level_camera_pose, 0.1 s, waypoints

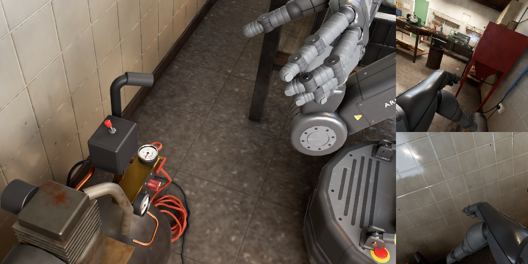R 172 337 958, -74 52 -44, -60 -20 78, 96, tips 15 -12 123, 21 106 124, 4 106 125, -13 107 122, -28 104 102. L 93 271 391, -84 46 -29, -23 17 96, 96, tips 15 12 123, 21 -106 124, 4 -106 125, -13 -107 122, -28 -104 102. Camera 1211, 4 72 70, 100 -5 0
R543584489426552456440480578096t500500500i500500500m500500500r500500500l500500500 L523568348416546471477517596096t500500500i500500500m500500500r500500500l500500500

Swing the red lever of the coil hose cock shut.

R543588489426552456440481578096 L523571348416546471477517596096
